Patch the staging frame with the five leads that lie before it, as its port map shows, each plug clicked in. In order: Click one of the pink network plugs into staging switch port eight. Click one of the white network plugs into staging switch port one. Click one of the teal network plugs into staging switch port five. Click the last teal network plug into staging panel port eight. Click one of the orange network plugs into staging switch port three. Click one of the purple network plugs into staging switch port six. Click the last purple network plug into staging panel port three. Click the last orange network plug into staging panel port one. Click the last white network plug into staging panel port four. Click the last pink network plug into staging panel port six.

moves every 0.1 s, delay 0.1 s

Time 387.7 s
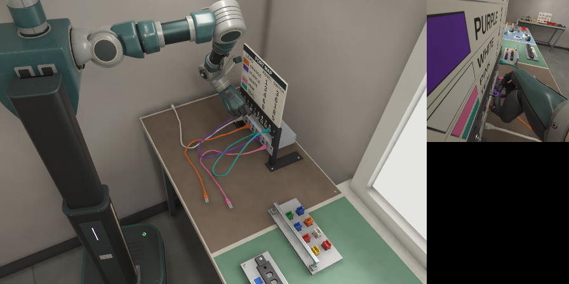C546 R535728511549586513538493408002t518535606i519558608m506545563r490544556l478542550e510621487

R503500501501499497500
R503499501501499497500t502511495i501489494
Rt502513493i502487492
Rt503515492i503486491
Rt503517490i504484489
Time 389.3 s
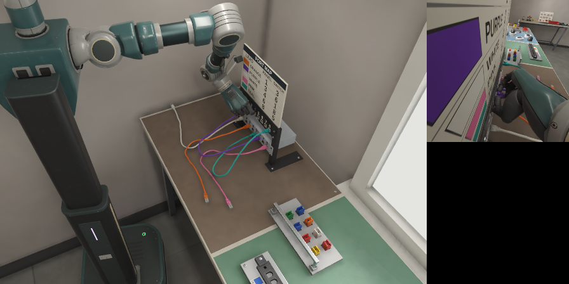C546 R538728513552584514538492408002t516535606i519559608m506545563r490544556l478542551e511624487

R502500501
R500500500t503516491i503484490
R499500500500500500500t501506497i501494497
Rt500499500i500501500
Rt500498500
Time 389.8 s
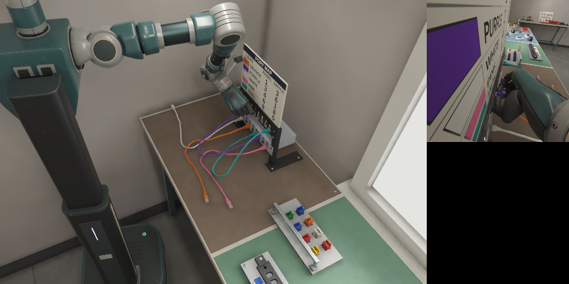C546 R538728513553584514538492408002t516535606i519559608m506545563r490544556l478542551e511623487

Rt500497501i500502500
Rt500497500i500503500
hold
hold
R499499499t501498501
R496499497501500501500
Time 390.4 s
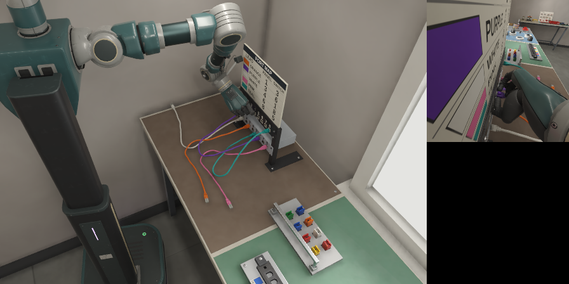C546 R538728513552584514538492408007t516532605i519562608m506545563r490544556l478542551e511623487

R493500495503500501500
R491500494504500501500t501500500i499501500m500499502r500499502l500499501
R490501494504500501500t500501500m500499506r500499503l501498503
R491500494503500501500t501501500m500498507r500498506l501498506
R491501493503500501500m500499507r500499503l500499504
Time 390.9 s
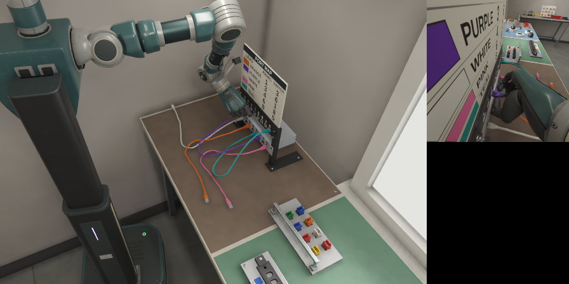C546 R535728511551584519538497408008t517531606i518563608m506544565r490543558l478541552e510620488

R494500496502500501500i500499500m500500505r500497504l500500502
Rm500501504r500498504l500500502
R499499499
Rt500502501i500497500r500500503l501499503
Rt500504501i501495500
